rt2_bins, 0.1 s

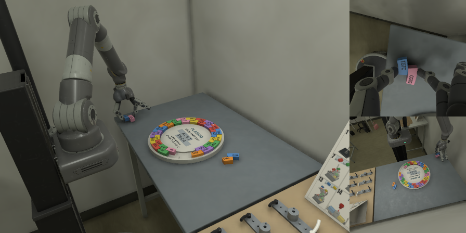R 353 467 37, 3 0 -100, 99 13 3, 46, tips 0 -36 176, 30 121 161, 0 34 179, -30 125 157. Base. Camera 25 -889 720, 37 80 -47, 88 -46 -9

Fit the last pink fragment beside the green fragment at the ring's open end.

0 128 125 137 128 128 125 206 128 131 128 128 125 130 128 123 127 128 126 130 128 128 128
